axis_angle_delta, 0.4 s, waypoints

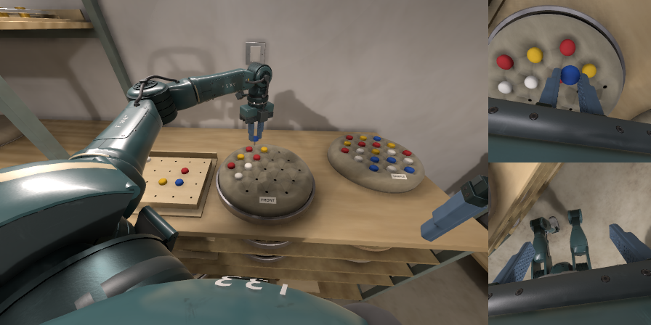R 323 -141 271, 0 0 -100, 0 -100 0, 110. L 553 334 149, -1 0 -100, 92 -39 -1, 26. Base. Head 36 40. Camera 98 50 470, 62 45 -64, 59 -80 0

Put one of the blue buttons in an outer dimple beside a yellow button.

right position: 0.0 0.0 0.1
left position: 5.8 -7.0 -0.4; rotation: -0.03 -0.98 -0.17 0.3; gripper: 0.0
